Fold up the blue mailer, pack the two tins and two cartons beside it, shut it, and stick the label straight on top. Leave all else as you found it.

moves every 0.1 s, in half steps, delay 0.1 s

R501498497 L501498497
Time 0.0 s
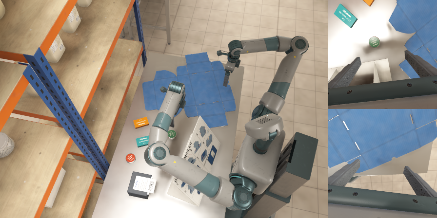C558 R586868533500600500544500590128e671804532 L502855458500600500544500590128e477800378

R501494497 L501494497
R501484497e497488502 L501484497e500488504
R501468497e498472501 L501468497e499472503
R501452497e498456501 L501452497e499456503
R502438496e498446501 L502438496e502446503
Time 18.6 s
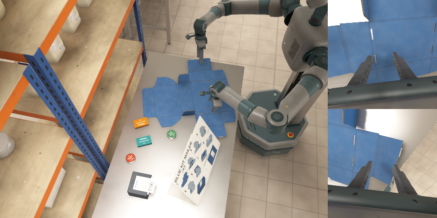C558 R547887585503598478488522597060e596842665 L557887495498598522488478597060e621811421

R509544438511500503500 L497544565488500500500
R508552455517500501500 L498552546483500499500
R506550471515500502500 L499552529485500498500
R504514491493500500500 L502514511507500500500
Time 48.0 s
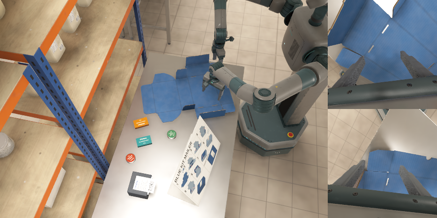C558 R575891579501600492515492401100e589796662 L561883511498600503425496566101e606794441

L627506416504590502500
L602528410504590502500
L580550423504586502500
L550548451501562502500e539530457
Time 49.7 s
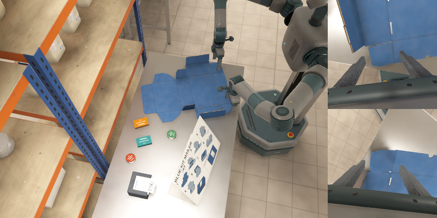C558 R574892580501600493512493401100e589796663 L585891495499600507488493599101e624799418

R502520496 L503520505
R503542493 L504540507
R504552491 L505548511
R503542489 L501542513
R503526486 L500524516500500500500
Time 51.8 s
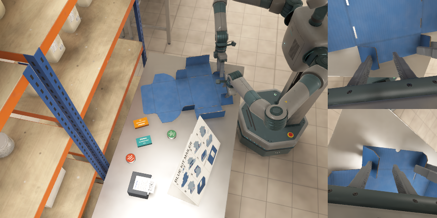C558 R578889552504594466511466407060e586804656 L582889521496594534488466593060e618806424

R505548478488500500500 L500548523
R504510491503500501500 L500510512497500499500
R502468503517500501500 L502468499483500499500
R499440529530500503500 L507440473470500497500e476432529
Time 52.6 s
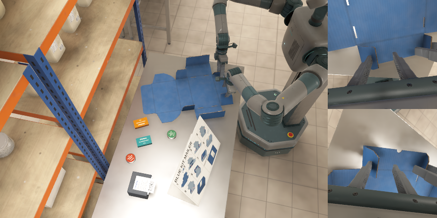C558 R577886558502598480512480403057e585796654 L583886516497598519488480597060e617798426

R493530577517500501460 L511530425485500498460
R496530547510498501465 L507530454492500498465
hold
hold
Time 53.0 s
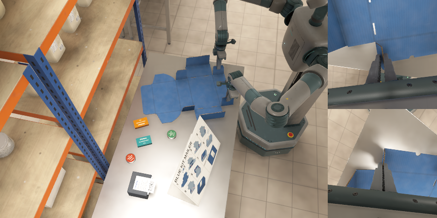C558 R576888569501599488512488401002e587796657 L584889504499599511488489599006e620798423

R499516505502500496500 L499512505502500496500
R489510505506500475500 L489508505503498475500
R479504504509500450500 L478502502508498451500
R468500501511500430500 L468498501509498431500
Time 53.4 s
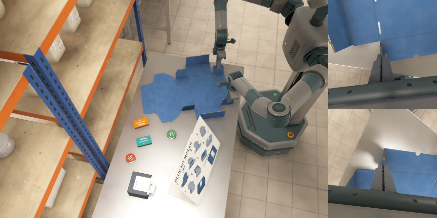C558 R576888570503599489512489401002e587796657 L584889502501600510488491599002e619798423

R464502499512500424500 L462498500511498425500
R466506498512500427500 L461504501508498429500
R467510496512500434500 L463508501507498435500
R473512498509498445500 L471512502506498445500
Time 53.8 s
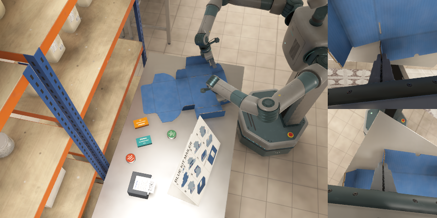C558 R570886570544590494507490401002e582804645 L579886502542589516484491598002e609804435

R485514498508498463500 L480514503505498462500
R491510501505498481528 L488510503503498482528
R492496502502500503500 L488496500499498503500
R486464504498500520525 L486468497498498520531
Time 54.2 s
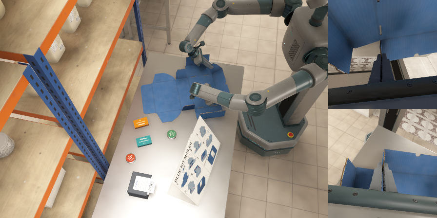C558 R565886569567574497505492400020e579813629 L574886502564574518481492598014e601812448

R483424506496500540500 L483424492496500540500e526420451
R495408496490492548503 L478420495489490547511e533408447
R519410462481472546500 L456452505482464539500e518430472
R549426435475450539503e508430509 L430496517474438527511
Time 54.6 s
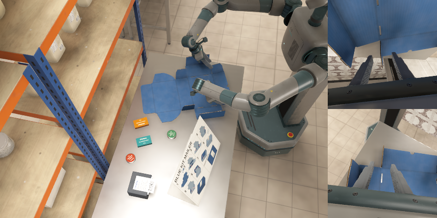C558 R563878570554584496507491401048e580803637 L571878501552584517481491598056e605802442

R579448430471434534500e505450501 L410528525474420518500
R595466440472428531503e506462506 L402538527472414515511
R595480452474424530500e504476502 L405538528472412515500
R574492448476422529500e497488480 L407536528470412516511
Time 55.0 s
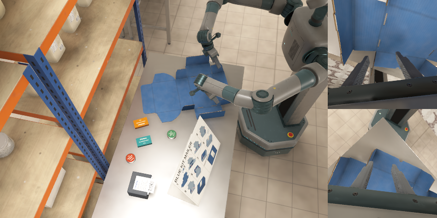C558 R573868560535594498541482411054e582792639 L558880503533592520446501584078e605797443

R531502427480420529500 L407536528471410518500
R499520407484420528504 L405538528471412518511
R494544394489420528500 L403540529473412517500
R509566396492420529500 L405540528472412515510
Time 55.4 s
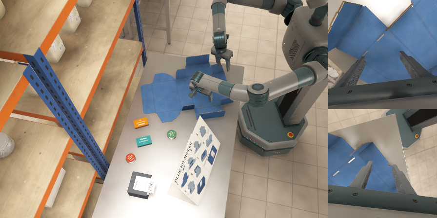C558 R581868549520598498578483440058e581790633 L543886508516598516412507547100e600796452

R529584402494422529500 L405538528470412516500
R544594410497422530500 L418532527474422516500
R549598411497424530500 L446520519481448511500
R546588422497432525503
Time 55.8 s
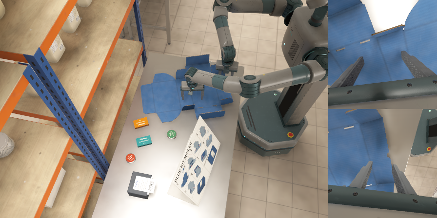C558 R583880532504600501598496481058e579796615 L527892512503600504400503499110e594797467

R533558447498454515500
R517528473498478508500
hold
hold
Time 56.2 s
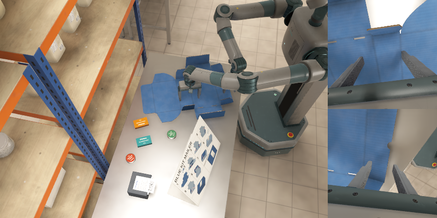C558 R589892522493600500599507512061e579801603 L523894513500600500401500488110e593798472

hold
hold
hold
R496514498 L500524500
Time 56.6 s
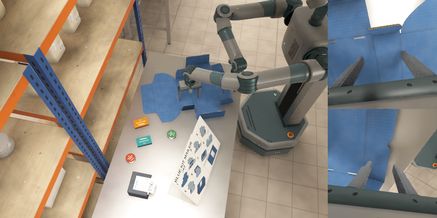C558 R589892522492600499599508512061e579802603 L523894513500600500401500488110e593798472

R490530495e500518493 L497548499
R488540496 L500562500
R486538497 L500554500
R487524498 L501534502
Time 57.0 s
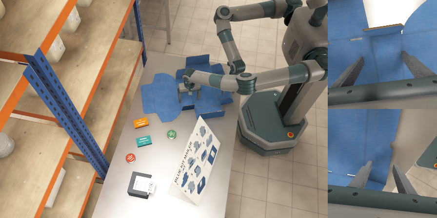C558 R587897521493600499599507512061e579804602 L523901513501600500401501488110e592802473

R486508499499500503500
R483488499498500513500 L505518501500502500500
R483470499496500521500
R483452499497500530500
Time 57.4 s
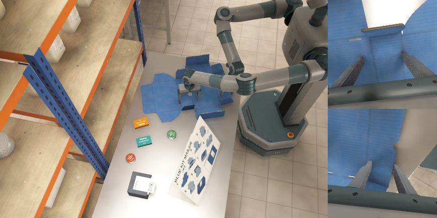C558 R585897521488599498598512512061e579804601 L523902513500600500401500488109e592804474

R477444497496502535500
R472442496497502537500
R465444496494500536500
R455452495487498524500
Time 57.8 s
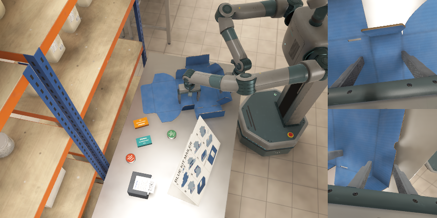C558 R582890520471596497595529511062e580798600 L523902513500600500401500488109e592804474

R447462495480494510500
R439476495475492490500
R437490496472490473500
R439510495472492461500
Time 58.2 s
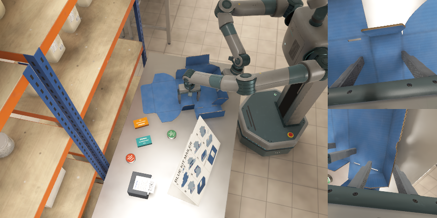C558 R575884519469594486594533511061e579794605 L523902513500600500401500488109e592804474

R447526497475494455500
R468536498480496456500e497568549
R491540501486498462485e499564529
R510530501489498471500e501546521
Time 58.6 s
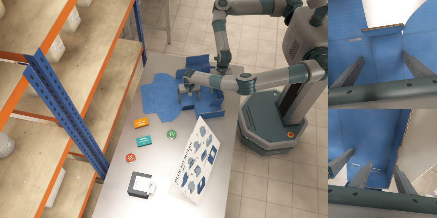C558 R568888519494596473599510512061e578803618 L523902513500600500401500488109e592804474

R521520504492500484470
R525508503495500491500
R526504505498500497480
R521502504
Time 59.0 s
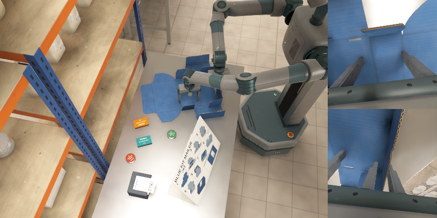C558 R571891519503595470599500512012e578809622 L523902513500600500401500488109e592804474

hold
hold
hold
R501504502
R500508500 L502512496
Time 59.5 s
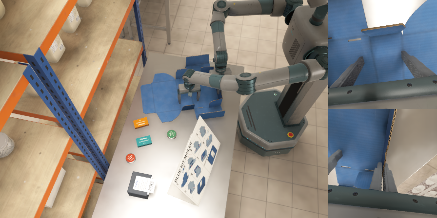C558 R573891519503595470599500512004e578809622 L523902513500600500401500488109e592804474

L494484475
L487454447
L488442407
L496446390
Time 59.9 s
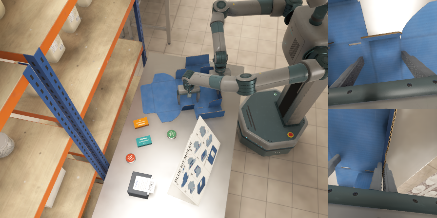C558 R572892519504595470599500512004e578810622 L521899508500600500401500488110e592803472

R504500500500500500495 L506470410
hold
hold
L502498499
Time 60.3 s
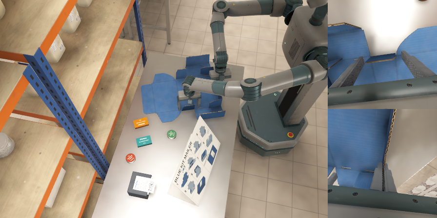C558 R572892519503595470599500512003e578810623 L521894495500600501401500489110e596799462

L503498501
hold
hold
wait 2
L523500503
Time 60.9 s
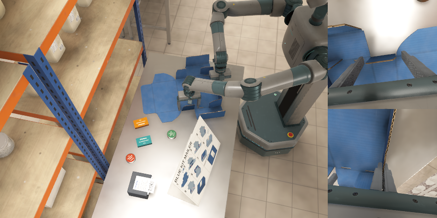C558 R572892519503595470599500512003e578809622 L521894495500600500401500489110e596799462

L543498504499498498500
L550488505
L543476504
L537466503
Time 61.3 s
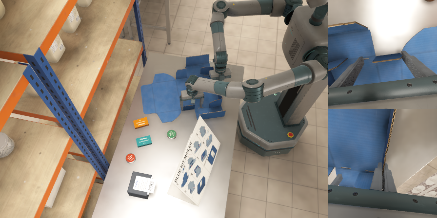C558 R573892519504595470599500512003e578809622 L526893495500600500401500488110e597797458

L538462505
L546456507
L559454508
L572456510
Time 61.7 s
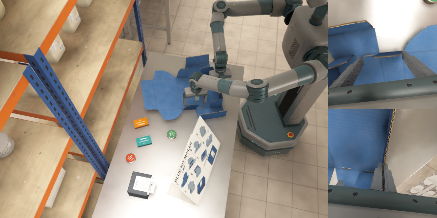C558 R573892519505595470599499513003e578810622 L531886496498600500401498488111e600790454

L583464510
L586478511e525466468
L583492510501500495487
L575506508
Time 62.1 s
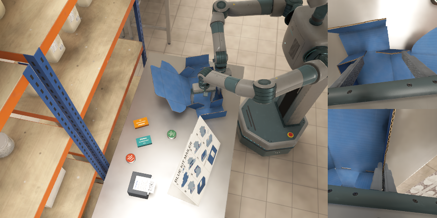C558 R573892519505595470599499513003e578810622 L543880497498600500401497488111e605782447

L567518506500500493482
L547526504
L530528503
L515524502501500495491
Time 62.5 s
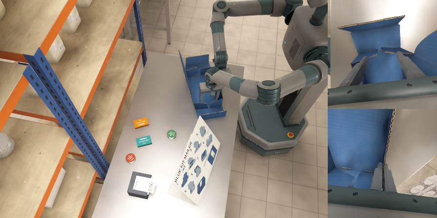C558 R573892519504595470599499513003e578810622 L552881498498600500401498488084e608779443

hold
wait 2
R501494502 L503512501
R501488502500502500532
R501486502
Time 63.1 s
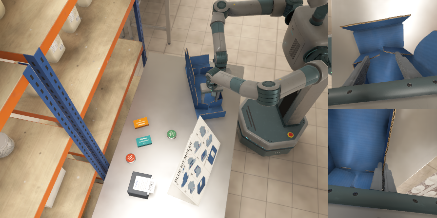C558 R573892519504595469599500512003e578810622 L553882498499600500401499488074e608780442

R500480504
R497460523
R495434545
R493412561
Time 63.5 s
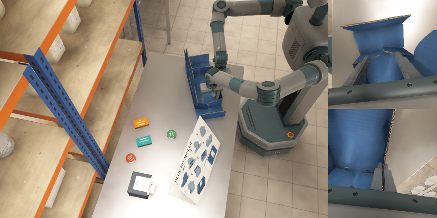C558 R573891520504596471599500513003e578809623 L553882498500600501401500488075e608780443

R490406572497498502538
R480416578496472509500
R466420586496446516517
R455420591496424524500
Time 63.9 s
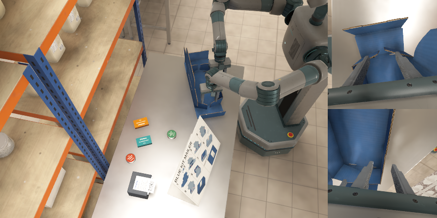C558 R571877531503595469599502515053e580801635 L553882498500600500401500488075e608781443

R452422595497416525517
R451426596496412528500e524476574
R449434597496412528512
R447456601497412530500
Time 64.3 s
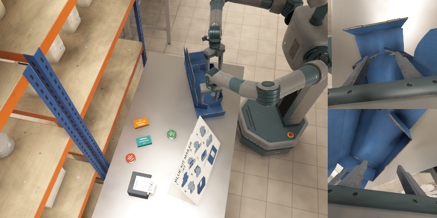C558 R563864546504595468581515556087e583796649 L553882498500600500401500488075e608781443

R444482607497412530508
R441508611497412530500
R441524611496412528508
R441532611496412528500
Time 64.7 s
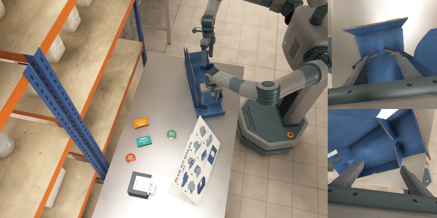C558 R553860563504595468541528587107e588797661 L553882498500600500401500488075e608781443

R444540604498416527500
R462558568502440522500e511534522
R481576526506466513500
R496564498509488506500
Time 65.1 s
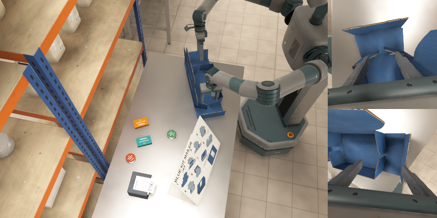C558 R544868580505595468491532594115e592805669 L553882499500600500401500488075e608780443

R499538491
R501512495
hold
hold
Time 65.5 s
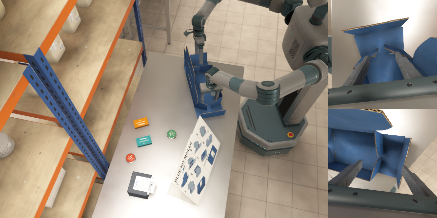C558 R543874580504596471487529595115e591807668 L553882499500600501401500488075e608780443

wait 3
R501500497
hold
hold
R493516511497498499500
R487536522500496500500
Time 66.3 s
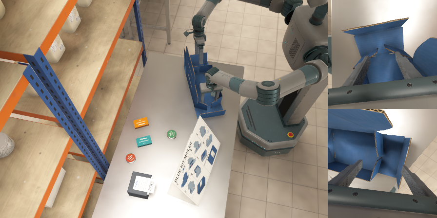C558 R543874579504596472488529595115e591807667 L553882499500600501401500488075e608780443

R487558517505496501500
R495572499514498503500
R499600479515498502500
R504616467514498501500
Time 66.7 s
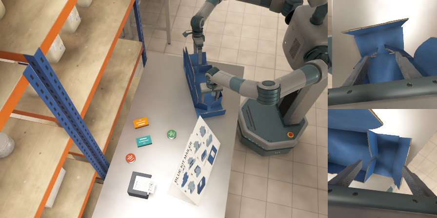C558 R542879583503597476486524596116e590809667 L553882499500600500401500488075e608781443

R502606476514500503500
R504580484515500505500
R506554480512500504500e484516458
R505526478508500502500
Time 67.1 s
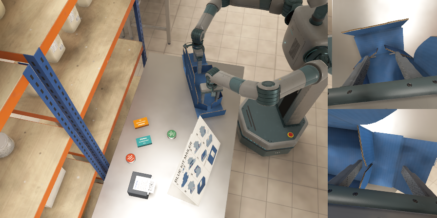C558 R542899579502599486485514598115e586817657 L553882498500600500401500488075e608780443

R505482474497500499500
R506448471487500498500
R505426474476500496500
R505420478469500495500
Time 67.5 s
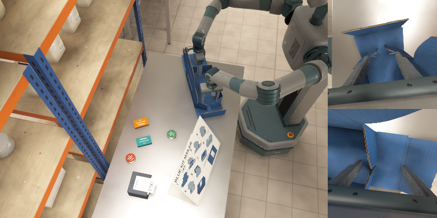C558 R542898575502599487485513598115e585815655 L553882498500600500401500488075e608780443

R505426474464500494500
R505430469459500494500
R507436461456500494500
R508442455454500493500
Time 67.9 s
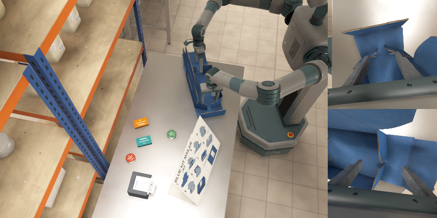C558 R543885571505595469486531594115e588814661 L553882498500600500401500488075e608780443

R507448454449500494500
R507456454446500493500
R507464458446500493500
R506474464451500492500
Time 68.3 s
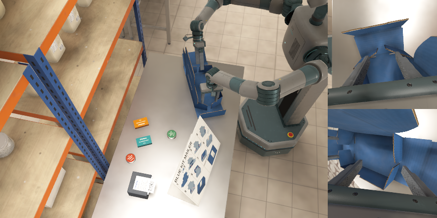C558 R544877564508583445488556582115e592820667 L553882498500600500401500488075e608780443

R502496487465500493500e522550517
R497518511482500497460e518536515
R497522518e511518510
hold
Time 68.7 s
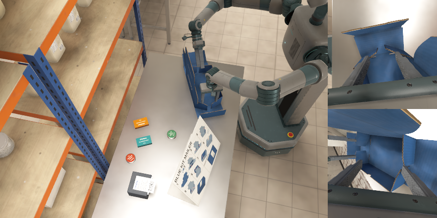C558 R545875561511569428490573568115e596828671 L553882499500600500401500488075e608780443

hold
R501504502503500501500
R502518508523500507500
R502534515543502513465
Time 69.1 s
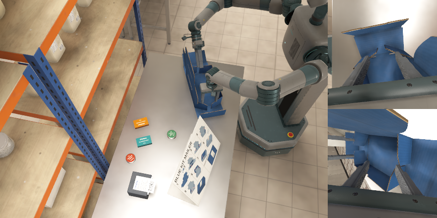C558 R544877562511568428490573567075e596829672 L553882498500600500401500488075e608780443

R501530513543502513500
hold
hold
R503502501508500505500
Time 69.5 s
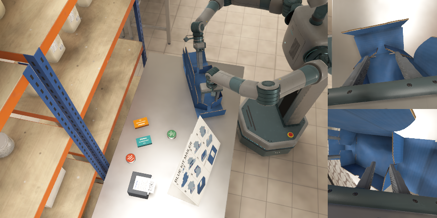C558 R545882564506582443486557581040e594822670 L553882498500600500401500488075e608780443

R509514499527502521500
R517528497548506541500
R521540496563512557500
R519544500564516566500
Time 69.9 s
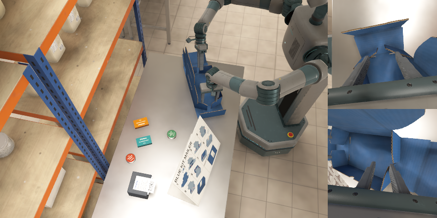C558 R546885565493590458481540590040e591816666 L553882499500600500401500488075e608780443

R514546512555520567500
R508544525541520564468
R503530524525514545500
hold
